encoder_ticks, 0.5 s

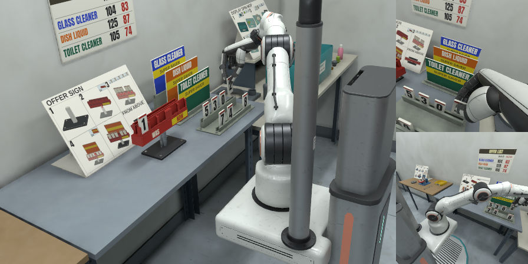R joints 63 54 43 14 99 -91, 537 -533 982, 5 35 -93, 100 -2 5, 0, tips 21 56 176, 33 77 178, 8 78 177, -14 58 84, -30 58 76. Torso joints 452. Base. Camera -358 980 1626, 52 -72 -46, -83 -55 -7
2761,2657,2536,2208,3175,1010,0,21,56,176,33,77,178,8,78,177,-14,58,84,-30,58,76,452,0,0,2048

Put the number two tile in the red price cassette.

2760,2648,2521,2195,3197,1018,0,23,70,171,32,70,176,8,72,175,-14,60,79,-31,60,73,452,0,0,2048
